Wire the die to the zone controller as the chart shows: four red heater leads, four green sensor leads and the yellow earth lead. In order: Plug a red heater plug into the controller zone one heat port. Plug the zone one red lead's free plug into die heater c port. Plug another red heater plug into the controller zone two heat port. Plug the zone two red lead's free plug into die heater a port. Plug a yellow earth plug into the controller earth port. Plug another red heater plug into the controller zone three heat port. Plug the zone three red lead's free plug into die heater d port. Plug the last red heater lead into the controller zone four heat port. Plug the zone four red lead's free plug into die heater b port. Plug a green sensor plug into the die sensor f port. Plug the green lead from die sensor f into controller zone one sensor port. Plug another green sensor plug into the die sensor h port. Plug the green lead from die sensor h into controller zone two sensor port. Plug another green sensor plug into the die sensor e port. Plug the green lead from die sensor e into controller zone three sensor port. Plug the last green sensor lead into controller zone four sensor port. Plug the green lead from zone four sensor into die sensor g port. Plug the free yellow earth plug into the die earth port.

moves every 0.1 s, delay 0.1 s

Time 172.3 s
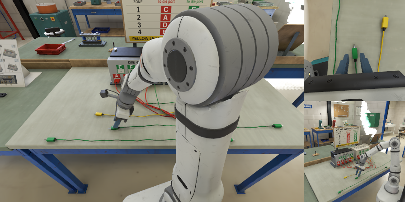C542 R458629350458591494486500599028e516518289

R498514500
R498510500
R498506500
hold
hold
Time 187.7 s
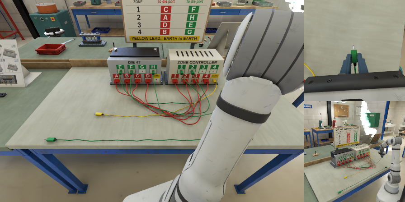C542 R608617372541590510524500403015e540521297

R485490526500480500500
R485489526501480500500
R484491526500480500500
R484491526500480501500
R485490525500481501500
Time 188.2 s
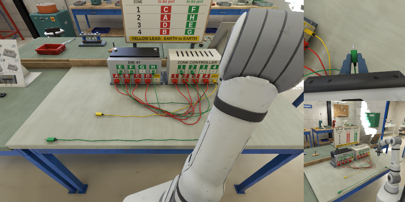C542 R600611387535590525559499419015e539521298

R485490525501480500500
R483491525500480500500
R483492526500480500500
R484493525500480500500
R484493525501480500500
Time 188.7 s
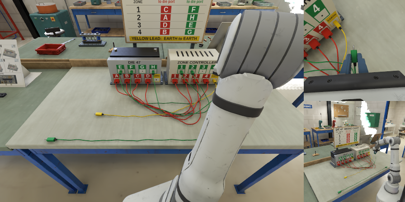C542 R592607399525591534581499441015e539522301

R484493525501480501500
R484493525500480501500
R484493524500480500500
R484493524500481500500
R485496523501482500500
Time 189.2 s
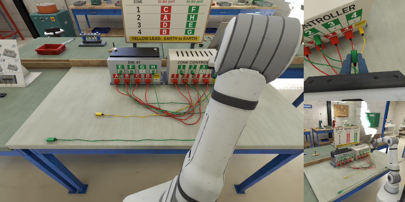C542 R584603412511591541597499476015e541524307

R487501522501485500500
R491508520501489500500
R495514518500494500500
R498518515500497500500
R499517512
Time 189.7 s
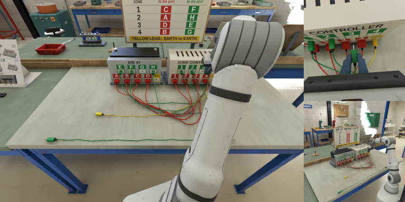C542 R578605423501590543600499499015e543528315

R500514508
R500509506
hold
R500501501
hold
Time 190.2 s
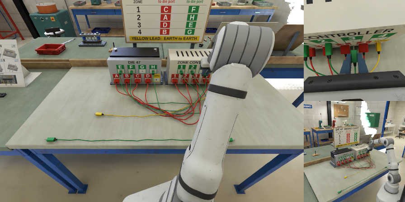C542 R578611427501590543600499500015e544530320

hold
R500500501
R500500503
R500500504
R500499505500499500500
R500499506
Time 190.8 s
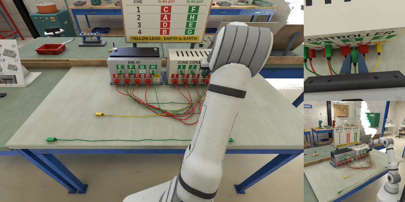C542 R578611428501590543600499500015e544531321

R500500507
R500500507
R500499507
R500500509
R500500511
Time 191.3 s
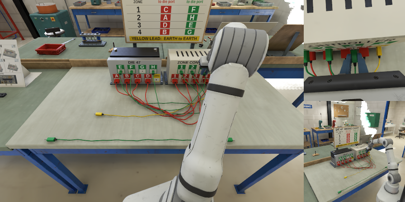C542 R578611431500591542600499501015e545532324

R500500510
R500500511
hold
hold
R500500504
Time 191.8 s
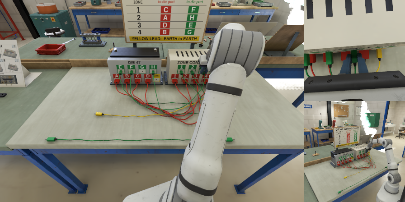C542 R578611434500591542600500501015e545534326

R500500501
R500500499
R500500498
hold
hold
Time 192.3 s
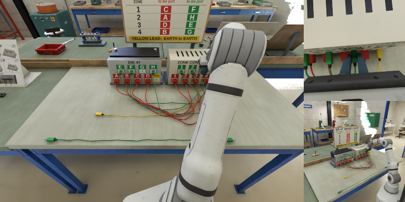C542 R578611433500590543600499501015e545533324

R500499498499500500510
hold
hold
R501500499
R501499499
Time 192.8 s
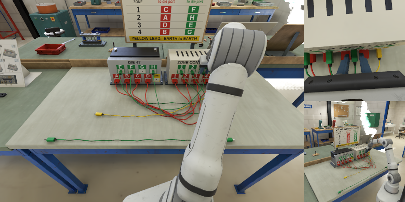C542 R578611433500590543600499501025e545533324

R500496497
R500489494
R500483489
R500477482500501500500
R500476475500502500500
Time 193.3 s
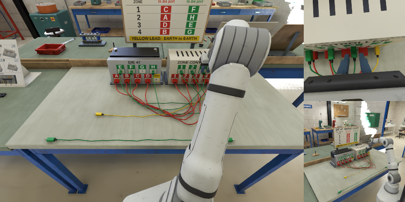C542 R578606430500591542600499501025e544531322

R501479469500505500500
R502487465500509500500
R502496463499514500500
R502504463499518501500
R503508462498520501500
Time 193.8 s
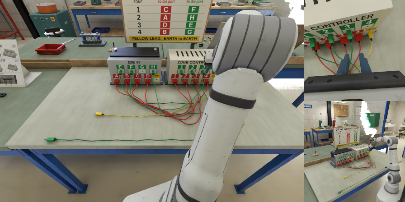C542 R578599415506590542599499488025e540524307

R503510462498520500500
R503509462498520500500
R502510462498521500500
R503509461499521501500
R502510461499521501500
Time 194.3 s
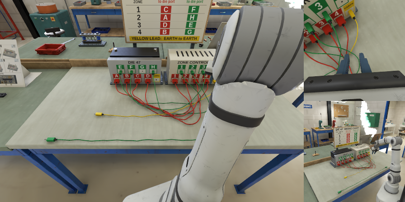C542 R580604396519591536589500454025e534519294

R503509461499521501500
R502509461498521501500
R502509461498520501500
R502510461499520501500
R502510461499521501500
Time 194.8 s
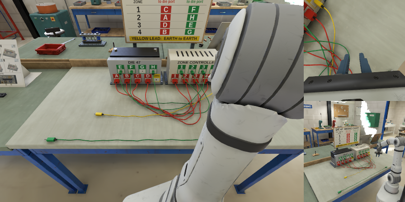C542 R581609374529592525564500423025e530517283

R502509461499521501500
R502509461499521501500
R501509461499520501500
R501509461499520501503
R501510461499521501500
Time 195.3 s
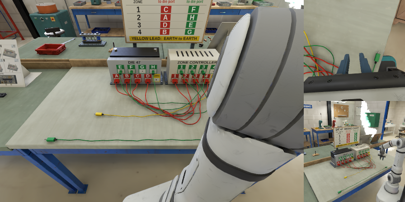C542 R582614354534593512533500406025e526517274

R501510462499521501500
R501511463499519501500
R500513469500516501500
R500517477500512501500
R500517486499508500500
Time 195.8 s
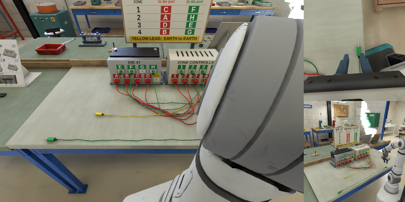C542 R582620336534594501501501400028e522517267

R500515493
R500509498500501500500
R500504500
hold
hold
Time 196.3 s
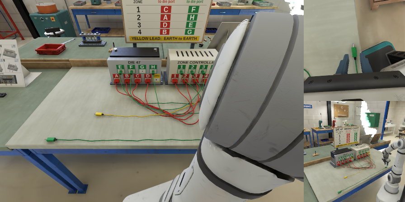C542 R582625334534594499496500400028e523517269

hold
R501504500500499500500
R502510501500498500500
R503516501500497500500
R503519500500496500500
R504519500
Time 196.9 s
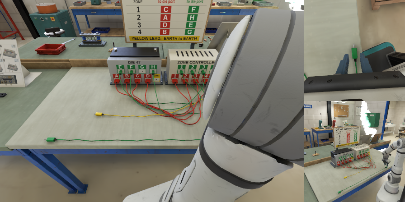C542 R583630334534594500499500400028e524517272

R503517500
R502512500
R501507500
R501503500
hold
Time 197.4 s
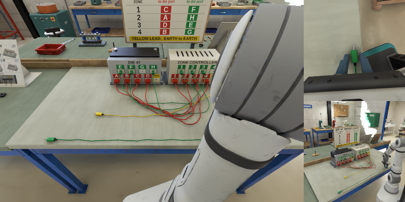C542 R584637334534594500501500400028e528517277

hold
R500500500500500500472
hold
hold
hold
hold
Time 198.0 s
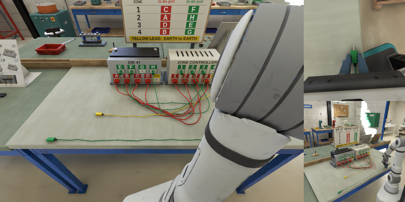C542 R584637334534594500501500400016e528517278

hold
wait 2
R500494500
R500487500
R500478502500498500500
R501472507500496500500
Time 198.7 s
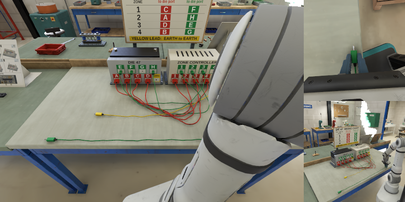C542 R584634334534594500501500400015e527517276

R502471515500493500500
R503475523500489500500
R505482532499484500500
R505487537500481500500
R505489540500480500500
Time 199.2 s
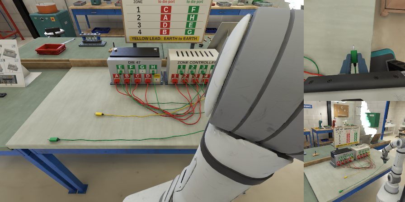C542 R585622343534594505516500401015e525517273

R505489540501479500500
R506489540501479500500
R505490540501479500500
R505490540500480500500
R504489540500480500500
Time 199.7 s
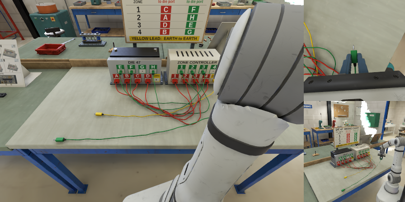C542 R588616365529594518553500415015e530517282

R504489540501480500500
R504489539501479500500
R505490539501479500500
R505490539500479500500
R504489539500480500500
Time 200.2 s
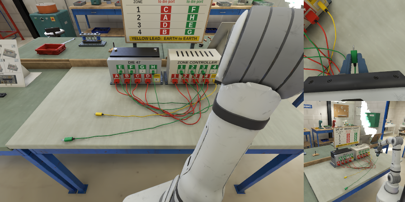C542 R591611385521594527580500440015e536519293

R504489539501480500500
R504489539501480501500
R504490539501479501500
R504490539500479500500
R504490538501480500500
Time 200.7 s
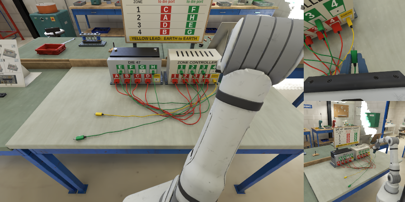C542 R592605405509594533596501472015e543524306

R504492536501482500500
R503497533501484500500
R502505529500488500500
R501512523500492500500
R501517518
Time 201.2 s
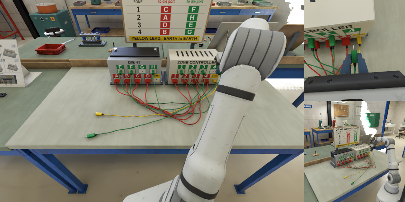C542 R594604422500594534600501499015e550532320

R500518513
R500514510
R500510506
hold
hold
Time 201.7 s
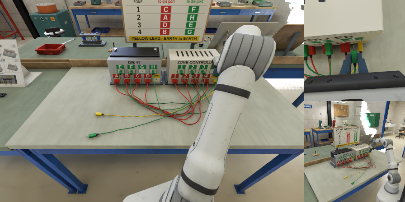C542 R594612427499594534600501501015e553537326

R500500500
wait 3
R500499501
R500499503
R500499505
R500499505501499499500
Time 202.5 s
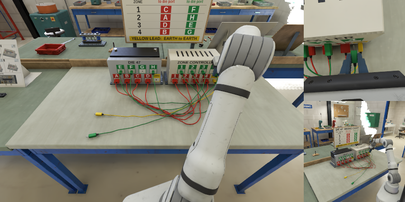C542 R594612428499594534600501501015e553537327

R500499506
R500499506
R500500507
R500500508
R500499509
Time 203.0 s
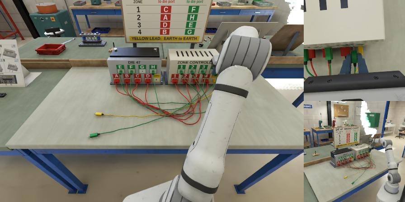C542 R594612431500594535600500502015e553538329

R500499511
R500499510
R500499511
R500499510
hold
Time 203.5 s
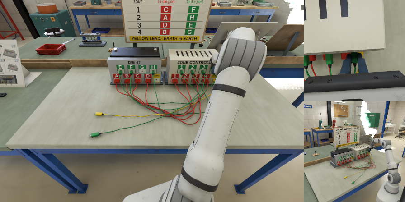C542 R594611434499594533600500502015e554541332

R500499504502500500500
R500499501
R500499499
R500499498
hold
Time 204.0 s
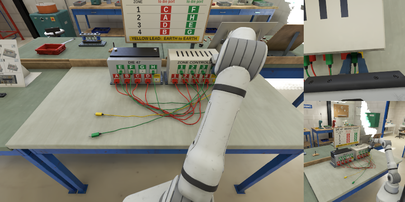C542 R594612434499594535600500502015e554540331

R500499498
hold
hold
R500499498500500500510
hold
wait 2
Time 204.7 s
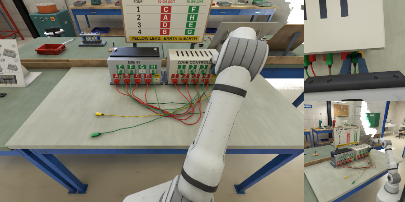C542 R594612433500593535600500501015e554540331

hold
hold
R500498499
R500495498
R500490494
R500484490
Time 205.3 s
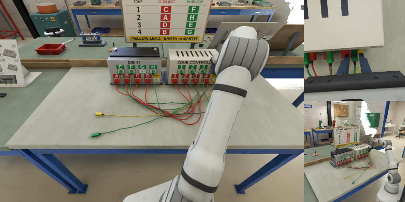C542 R594610433500594535600500501025e553539330

R499479484
R497476478500499500500
R489478473500496500500
R479484471500493500500
R467493471500489500500
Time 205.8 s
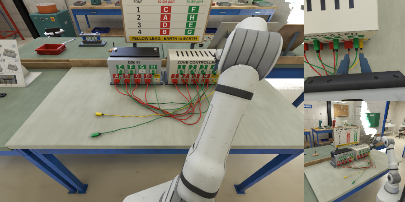C542 R592601424499593536600500504025e550533321

R456501473500485500500
R450505474500483501500
R448507474500482501500
R448507474500482501500
R448507474500482500500
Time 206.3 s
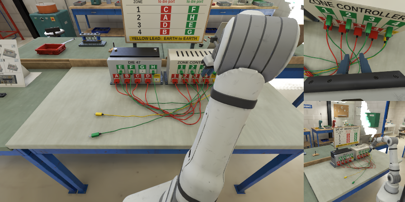C542 R568601409489593535595500531025e540524307

R448507474501482500500
R448506474501482501500
R448506473500482501500
R448507474500482501500
R448507474500483501500
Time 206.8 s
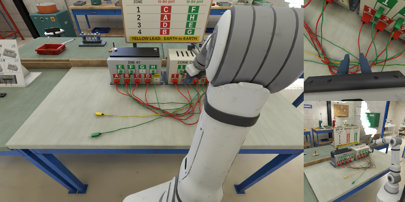C542 R542605395478593530581499559025e532519294

R448506473500483501500
R448506473500482501500
R448507473500482501500
R448507473500482501500
R448507473500482501500
